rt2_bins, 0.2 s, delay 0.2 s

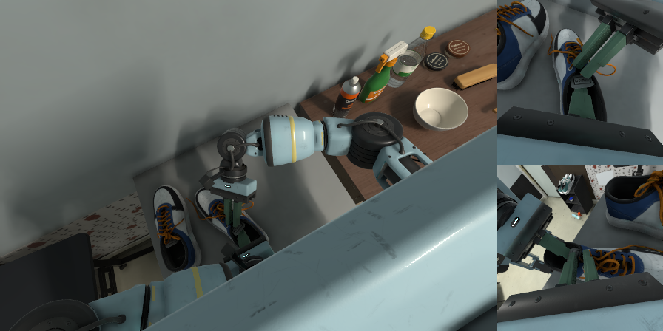R 433 12 112, -58 55 -60, 79 54 -28, 13. L 390 15 91, 68 -12 -73, -15 -99 2, 0. Base. Camera 307 -37 744, 33 -11 -94, -59 -80 -11

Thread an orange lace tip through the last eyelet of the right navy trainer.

0 128 128 128 128 128 128 234 128 128 128 128 128 128 254 128 128 128
